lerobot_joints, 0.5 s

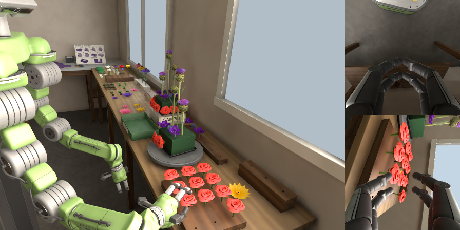R joints 43 7 31 69 107 -111 -39, 590 -353 974, 71 63 -32, 21 25 95, 44, tips 19 -30 147, 18 30 146, -18 29 147, -18 -30 146. L joints -30 -33 62 55 18 -94 -22, 403 56 692, 17 9 -98, -15 99 7, 0, tips 18 7 146, 18 -7 146, -18 -7 145, -18 6 146. Torso joints 690. Base. Camera 392 -894 1530, 24 88 -40, 97 -25 4
{"right_j1.pos": 43.4, "right_j2.pos": 7.2, "right_j3.pos": 30.8, "right_j4.pos": 69.5, "right_j5.pos": 106.6, "right_j6.pos": -110.8, "right_j7.pos": -38.8, "right_grip.pos": 35, "right_thumb_x.pos": 18.7, "right_thumb_y.pos": -29.9, "right_thumb_z.pos": 147.0, "right_index_x.pos": 18.4, "right_index_y.pos": 29.7, "right_index_z.pos": 146.2, "right_middle_x.pos": -18.4, "right_middle_y.pos": 29.5, "right_middle_z.pos": 146.6, "right_ring_x.pos": -18.4, "right_ring_y.pos": -29.7, "right_ring_z.pos": 146.1, "left_j1.pos": -30.4, "left_j2.pos": -32.8, "left_j3.pos": 62.0, "left_j4.pos": 55.1, "left_j5.pos": 18.4, "left_j6.pos": -93.7, "left_j7.pos": -21.9, "left_grip.pos": 0, "left_thumb_x.pos": 18.2, "left_thumb_y.pos": 6.7, "left_thumb_z.pos": 146.1, "left_index_x.pos": 18.4, "left_index_y.pos": -6.5, "left_index_z.pos": 146.0, "left_middle_x.pos": -18.4, "left_middle_y.pos": -6.8, "left_middle_z.pos": 145.5, "left_ring_x.pos": -18.4, "left_ring_y.pos": 6.2, "left_ring_z.pos": 146.1, "t1.pos": 690.0, "forward.pos": 0.0, "left.pos": 0.0, "turn_left.pos": 0.0}

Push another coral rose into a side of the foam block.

{"right_j1.pos": 45.1, "right_j2.pos": 7.5, "right_j3.pos": 28.7, "right_j4.pos": 67.2, "right_j5.pos": 107.6, "right_j6.pos": -109.3, "right_j7.pos": -40.9, "right_grip.pos": 35, "right_thumb_x.pos": 18.8, "right_thumb_y.pos": -29.9, "right_thumb_z.pos": 147.0, "right_index_x.pos": 18.4, "right_index_y.pos": 29.3, "right_index_z.pos": 146.3, "right_middle_x.pos": -18.4, "right_middle_y.pos": 29.3, "right_middle_z.pos": 146.3, "right_ring_x.pos": -18.4, "right_ring_y.pos": -29.3, "right_ring_z.pos": 146.0, "left_j1.pos": -30.5, "left_j2.pos": -32.8, "left_j3.pos": 62.0, "left_j4.pos": 55.0, "left_j5.pos": 18.3, "left_j6.pos": -93.7, "left_j7.pos": -21.9, "left_grip.pos": 0, "left_thumb_x.pos": 18.2, "left_thumb_y.pos": 4.6, "left_thumb_z.pos": 144.8, "left_index_x.pos": 18.4, "left_index_y.pos": -3.0, "left_index_z.pos": 144.9, "left_middle_x.pos": -18.4, "left_middle_y.pos": -2.9, "left_middle_z.pos": 144.1, "left_ring_x.pos": -18.4, "left_ring_y.pos": 2.8, "left_ring_z.pos": 144.3, "t1.pos": 690.0, "forward.pos": 0.1, "left.pos": 0.1, "turn_left.pos": 0.0}
